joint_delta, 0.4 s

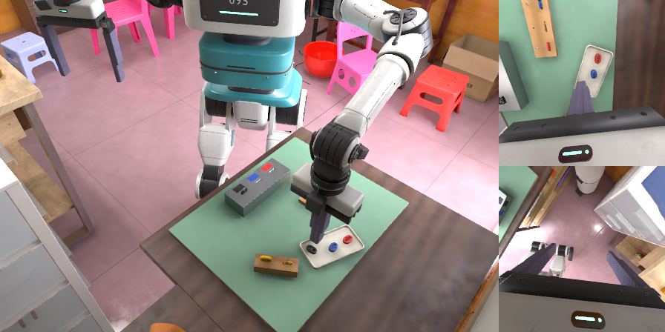R joints -23 129 40 108 -53 87 -141, 390 -297 270, 0 0 -100, 0 -100 0, 128. L joints 100 29 -118 62 -70 75 -2, 592 260 55, 0 0 -100, 49 87 0, 0. Torso joints 303. Base. Camera 1078 211 728, -70 -14 -70, -19 98 0

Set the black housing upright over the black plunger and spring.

L493499499500496492503501
